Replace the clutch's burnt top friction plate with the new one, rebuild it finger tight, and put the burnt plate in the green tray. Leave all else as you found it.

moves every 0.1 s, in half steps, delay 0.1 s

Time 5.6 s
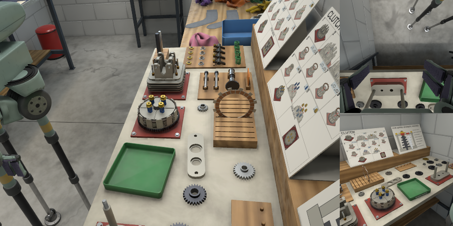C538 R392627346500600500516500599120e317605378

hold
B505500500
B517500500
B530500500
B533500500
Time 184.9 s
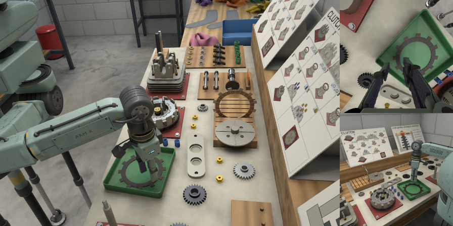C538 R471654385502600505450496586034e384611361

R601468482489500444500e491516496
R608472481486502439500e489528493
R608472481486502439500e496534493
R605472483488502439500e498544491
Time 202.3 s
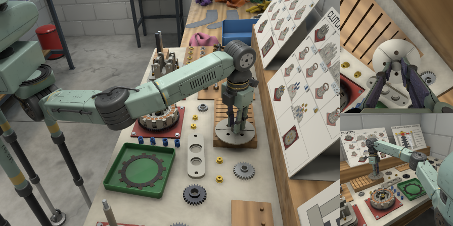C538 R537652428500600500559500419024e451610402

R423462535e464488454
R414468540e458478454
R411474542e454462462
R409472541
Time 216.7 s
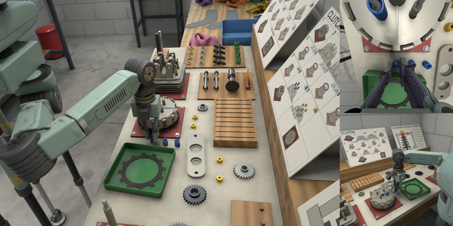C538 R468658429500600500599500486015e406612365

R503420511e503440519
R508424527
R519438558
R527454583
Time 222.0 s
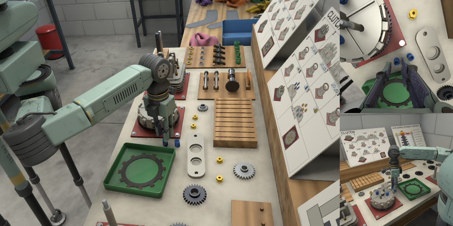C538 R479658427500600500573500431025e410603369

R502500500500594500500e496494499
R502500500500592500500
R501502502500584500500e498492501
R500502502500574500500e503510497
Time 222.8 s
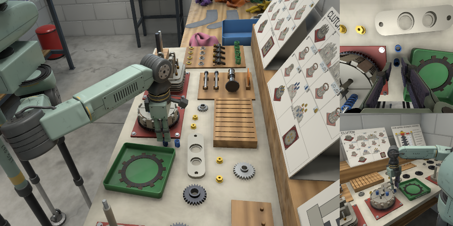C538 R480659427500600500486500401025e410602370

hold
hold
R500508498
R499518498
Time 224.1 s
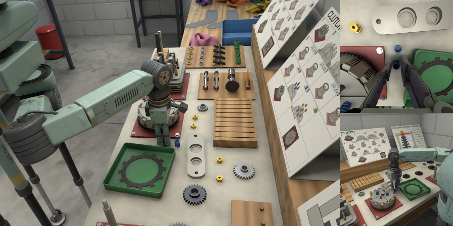C538 R479663427500600500486500401021e410604369

hold
hold
hold
hold
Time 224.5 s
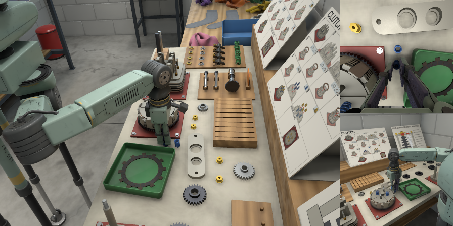C538 R479663427500600500486500401016e410604369

hold
hold
R500486500
R500470502
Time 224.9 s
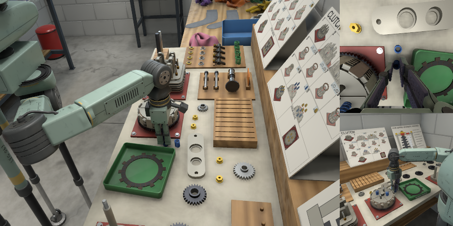C538 R479663427500600500486500401015e410604369

R499450514
R499434529
R497426545
R496422559500500500500
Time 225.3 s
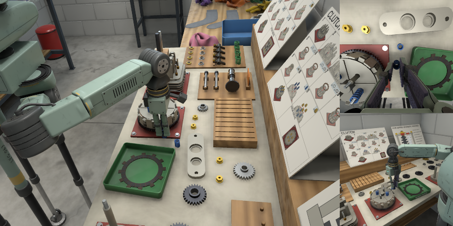C538 R479651431500600500486500401015e412597373

R493428568e540478531
R494436573e550494531
R495450569e545488534
R495464563
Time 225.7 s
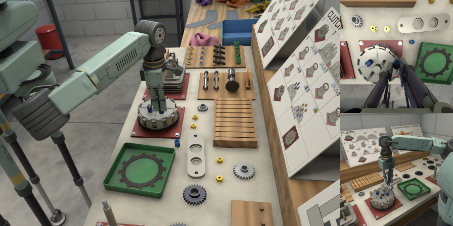C538 R478638444500600500486500401015e418594378

R497494536
R499516514
R500518500
hold
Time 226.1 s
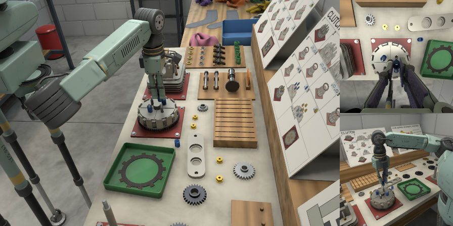C538 R477636452500600500486500401015e423592382

R500500500
hold
R500502500
R500510500
R500518500
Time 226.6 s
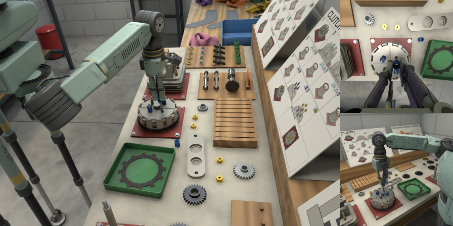C538 R477636452500600500486500401015e423592382

R500524500
R500526500
R500530500
R500530500
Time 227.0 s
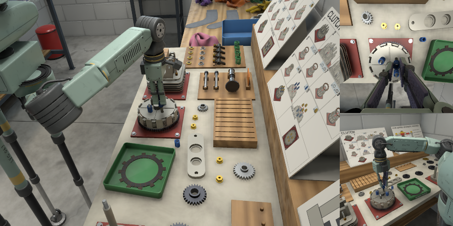C538 R477641452500600500486500401015e424594381

R500526500
R500520500
hold
hold
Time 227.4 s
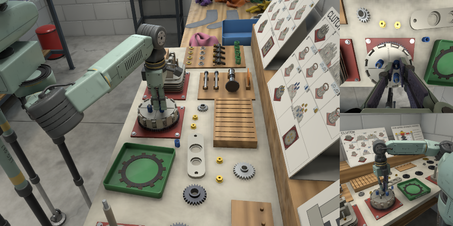C538 R477647452500600500486500401015e424596380

hold
R500500500500500500510
R500500500500500500509
hold
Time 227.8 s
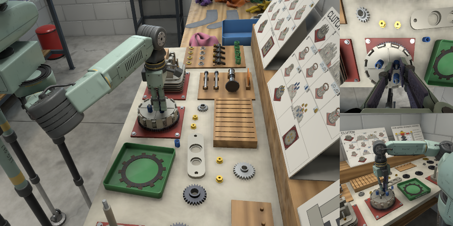C538 R477647452500600500486500401018e424596380

hold
R500492500
R500480500
R501466494500490500500
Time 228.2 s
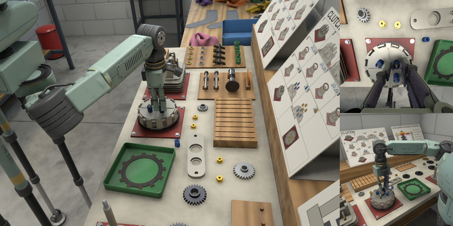C538 R477645452500600500486500401025e424596380

R506456483500472500500
R517468465500446500500
R523500448500420500500
R528528439500404500500e499558473
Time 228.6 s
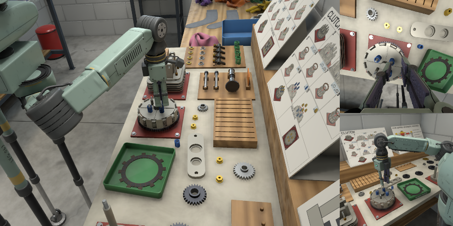C538 R480639446500600500524500403025e424599378

R528538439500400500500e488542474
R526542436500394500500e480520481
R526542436498394500500e480522481
R525544440499404498500e482520483
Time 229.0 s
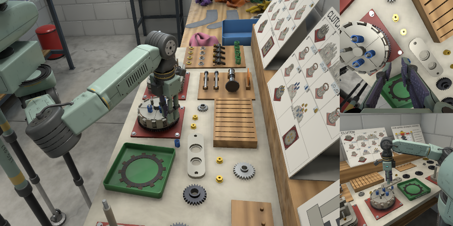C538 R485647434500600501578501438025e421605374

R523548450500416500500e483516485
R515546465500442500500e488518489
R506540485500472500500
R501526496
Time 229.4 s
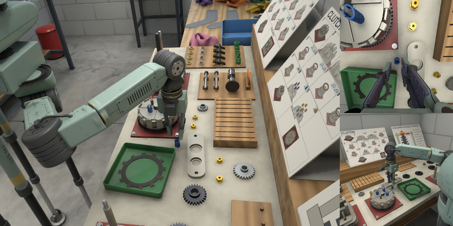C538 R489657425500600501599501485025e418610371

hold
R500502500
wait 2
R501508502
R503518503
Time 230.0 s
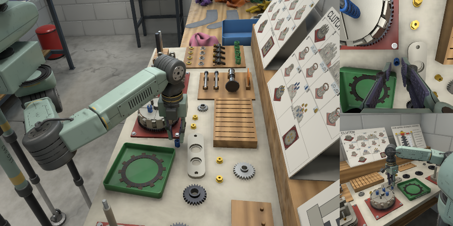C538 R489659424500600500599500486025e418612370

R501522502
R500520500
R500512500
hold
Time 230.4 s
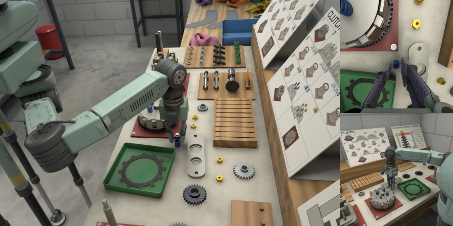C538 R490663425500600500599500486025e418613370

hold
R500500500500500500475
hold
hold
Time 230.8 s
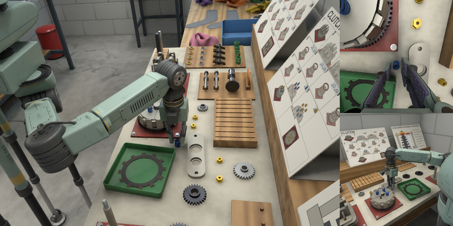C538 R490663425500600500599500486020e419614370

hold
hold
hold
hold
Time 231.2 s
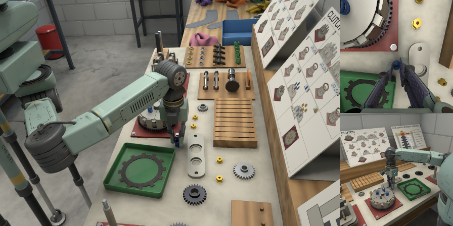C538 R490663425500600500599500486016e419614370

hold
hold
hold
R500484500
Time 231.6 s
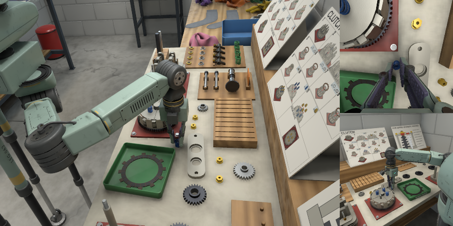C538 R490663425500600500599500486016e419614370

R497466503
R489444520
R480430538
R470424556
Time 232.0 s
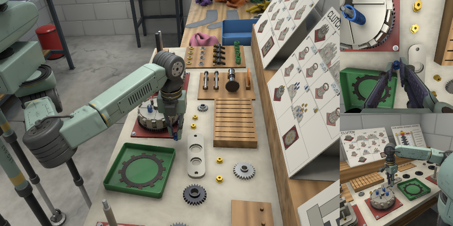C538 R488653429500600500599500486016e419608372

R463426567500500500500
R459432574
R457438580
R454452587
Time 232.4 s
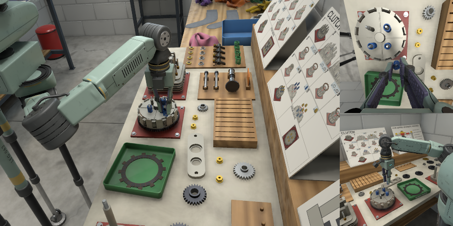C538 R480639442501600500599499486016e421600376

R454468587
R454480585
R459490574
R473510549
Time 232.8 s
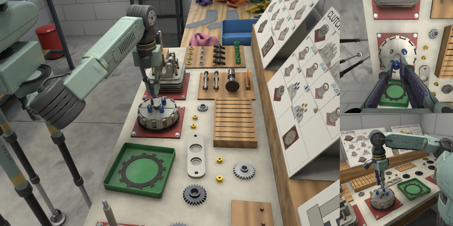C538 R469633463500600500599500486016e426591385

R492524517
R500522500
hold
hold
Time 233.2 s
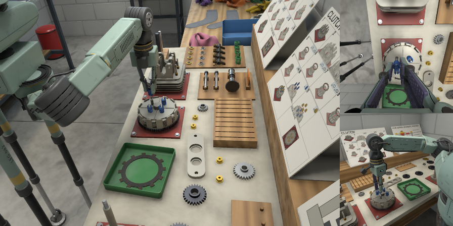C538 R468636465500600500599500485016e427591385

hold
R502510500
R502518500
R500524500
R500526500
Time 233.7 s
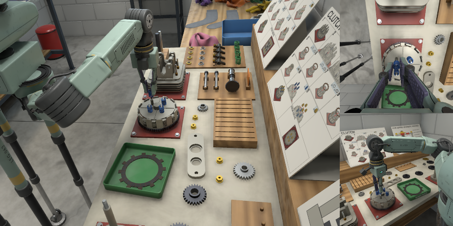C538 R468638465500600500599500486016e428592385

R500530500
R500532500
R500526500
R500518500
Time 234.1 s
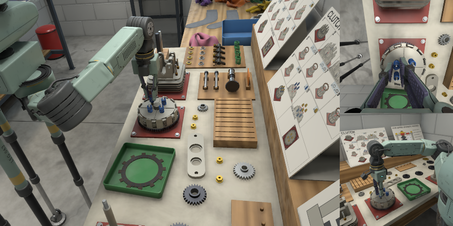C538 R468644465500600500599500486016e428595384

R500510500
hold
hold
R500500500500500500510
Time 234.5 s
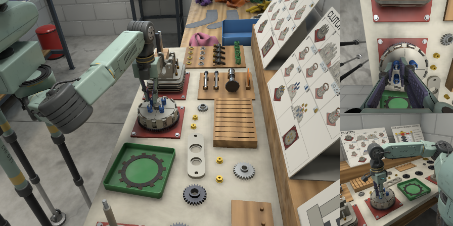C538 R468647465500600500599500486016e429596384

R500500500500500500509
hold
hold
hold
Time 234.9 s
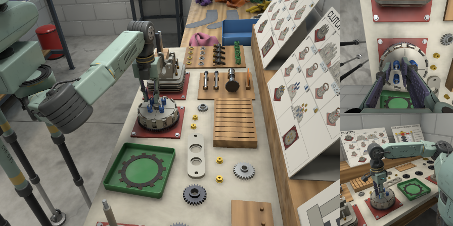C538 R468647465500600500599500485025e429596384

hold
R500492500
R500476500
R512462495500492500500
R531454485500478500500
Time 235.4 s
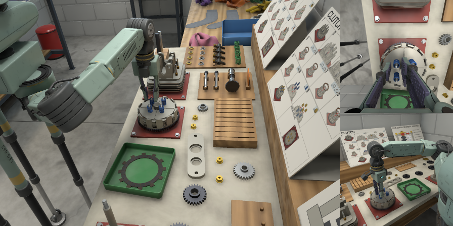C538 R468643465500600500599500486025e428595384

R554470474500458500500
R580498462500440500500
R594522455500430500500
R598532452498426500500e533548506
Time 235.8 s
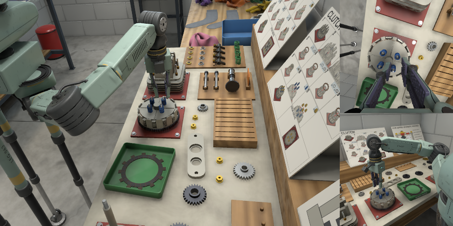C538 R481639458500600501598500520025e432599385

R595540456499428498500e522522510
R589546458499432498500e518516511
R568558465499448498500
R538574481500472498500
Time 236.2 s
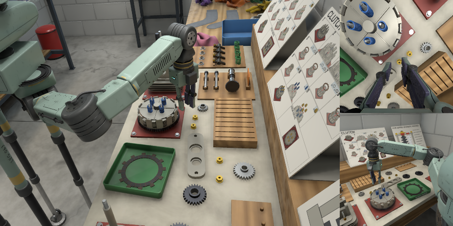C538 R501648449499600500576500565025e438606387

R514574493500488498500
R502556499
R502532500
R500514502
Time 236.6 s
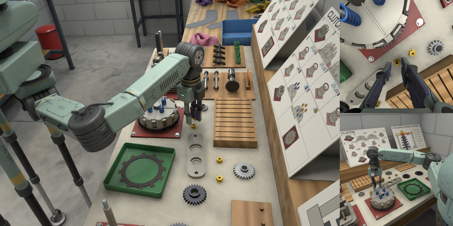C538 R504662447499600500570500572025e439614386

hold
hold
hold
R502510499
R504520499500502500500
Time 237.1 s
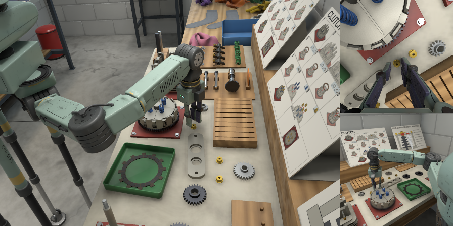C538 R504662448500600500570500572025e439615385

R504524501
R502522500
R500514500
hold
